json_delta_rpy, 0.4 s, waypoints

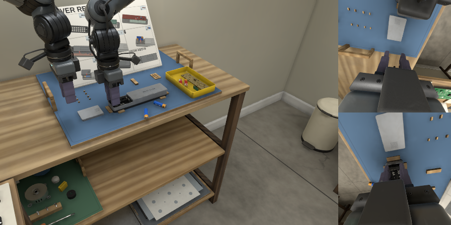R 273 104 52, -1 -1 -100, 100 0 -1, 29. L 276 241 109, 0 1 -100, -100 0 0, 31. Base. Camera -412 356 530, 65 -47 -60, -56 -83 4

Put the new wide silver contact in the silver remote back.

{"right": {"position": {"x": 1.3, "y": 0.5, "z": 5.0}, "rotation": {"roll": 0.4, "pitch": 6.4, "yaw": -0.1}, "grip": 0.00}, "left": {"position": {"x": 0.0, "y": -0.3, "z": 0.2}}, "base": {"forward": 0.0, "left": -0.1, "turn_left": 0.0}}
